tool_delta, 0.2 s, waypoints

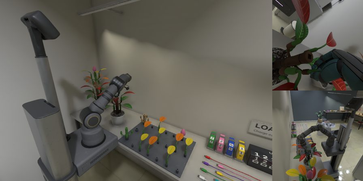R -195 457 1130, -6 96 29, -98 0 -21, 4, tips 12 31 104, 20 48 105, 5 47 105. Base. Camera 715, -1 34 94, 100 2 0

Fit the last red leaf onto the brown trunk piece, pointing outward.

R500500500500500500496t500501500i500499500m500499500 B500500500
